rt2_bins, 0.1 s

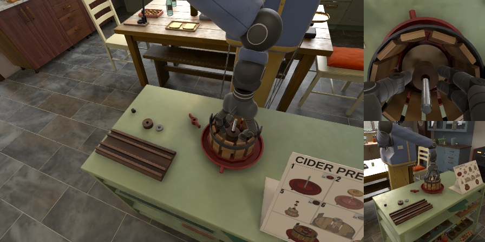R 725 27 104, 1 -1 -100, -25 -97 0, 45, tips 0 -34 177, 15 33 178, -15 34 178. Camera 1145 64 652, -55 -34 -77, -43 90 -9

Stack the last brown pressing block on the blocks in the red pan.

0 128 128 131 128 128 128 174 128 124 128 128 132 128 128 132 128
